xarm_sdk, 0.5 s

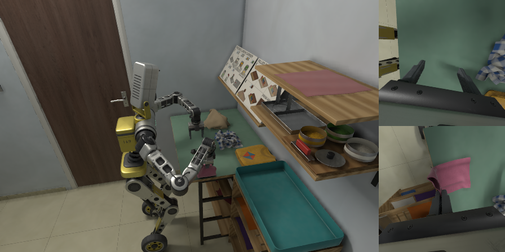R 394 -219 894, 1 20 -98, 1 98 20, 3. L 395 116 889, 0 -1 -100, 100 0 0, 80. Base. Camera 158 -1208 1826, 12 84 -53, 98 -17 -5
right.set_servo_cartesian([394.3, -218.8, 893.6, 168.3, 0.3, 179.2])
right.set_gripper_position(23)
left.set_servo_cartesian([395.1, 116.1, 888.9, 179.9, 0.4, 89.9])
left.set_gripper_position(620)
base.move(0.0, 0.0, 0.0)

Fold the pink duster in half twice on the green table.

right.set_servo_cartesian([395.0, -194.3, 887.2, 176.7, 0.2, 179.7])
right.set_gripper_position(39)
left.set_servo_cartesian([395.5, 123.4, 886.0, 180.1, 6.0, 89.8])
left.set_gripper_position(609)
base.move(-0.1, -0.1, 0.0)
